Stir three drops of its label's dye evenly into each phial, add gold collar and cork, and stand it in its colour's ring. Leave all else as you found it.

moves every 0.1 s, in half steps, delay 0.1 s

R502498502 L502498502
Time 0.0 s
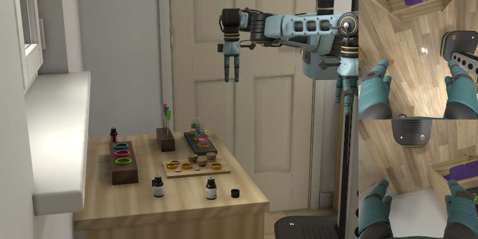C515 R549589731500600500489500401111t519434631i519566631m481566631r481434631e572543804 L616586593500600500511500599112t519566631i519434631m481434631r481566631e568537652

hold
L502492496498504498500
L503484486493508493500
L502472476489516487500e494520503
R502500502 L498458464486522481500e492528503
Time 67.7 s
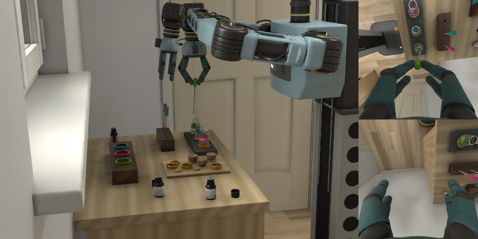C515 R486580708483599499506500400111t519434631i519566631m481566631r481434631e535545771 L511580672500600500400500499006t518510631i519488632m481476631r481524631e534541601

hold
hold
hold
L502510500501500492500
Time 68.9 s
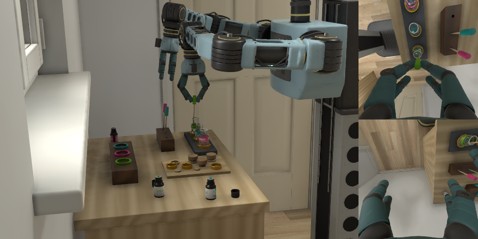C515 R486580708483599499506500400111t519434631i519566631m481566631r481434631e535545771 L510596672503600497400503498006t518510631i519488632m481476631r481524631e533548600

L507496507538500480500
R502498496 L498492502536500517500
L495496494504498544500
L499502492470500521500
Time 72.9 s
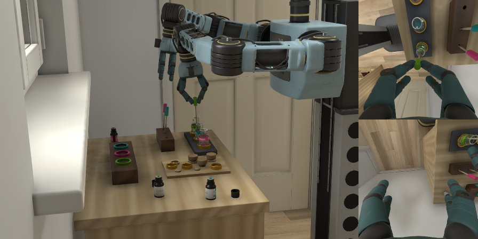C515 R485580708483599499506500400111t519434631i519566631m481566631r481434631e535545771 L510596672508599508400508499006t519510631i519488632m481476631r481524631e533551598

L508504495460500482500
L508500503496500462500
L505494508536500476500
L498494500534500517500e506508437
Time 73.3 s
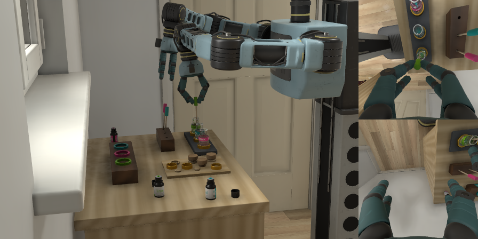C515 R486581709483599499506500400111t519434631i519566631m481566631r481434631e535545771 L511596673513599497401513498006t519510631i519488632m481476631r481524631e533549604

L495496492504500544500
L501502492472500521500
L508504495462500482500
L508500503496500464500
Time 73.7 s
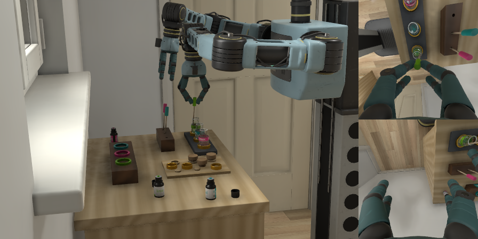C515 R486580708483599499506500400111t519434631i519566631m481566631r481434631e535545771 L510596671504600495400504498006t519510631i519488632m481476631r481524631e533547602

L505494508536500476500
L498492502534500515500
L495496492504500544500
L501502492472500523500
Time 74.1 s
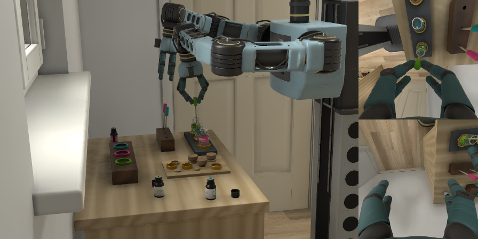C515 R486580707483599499506500400111t519434631i519566631m481566631r481434631e535545771 L510596672504600507400504499006t519510631i519488632m481476631r481524631e534550597

L508504495462500482500
L508500501496500462500
L505494508536500474500e502530464
L498494502534500515500e506508439
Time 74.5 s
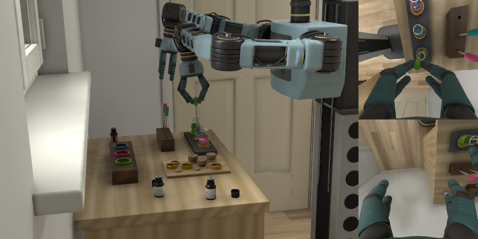C515 R485581709483599499506500400111t519434631i519566631m481566631r481434631e535545771 L511596673514599501401514499006t519510631i519488632m481476631r481524631e533551601

L495496494504498544500
L501502492470500523500
L508502495460500484500
L506500499489500469500
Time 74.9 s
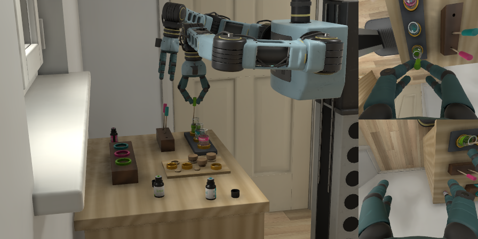C515 R486580708483599499506500400111t519434631i519566631m481566631r481434631e535545771 L510596671500600498400500498006t519510631i519488632m481476631r481524631e534548599

L504496504522500482500
L502496500526500501500
L502496496511500511500
L502498498497500510500
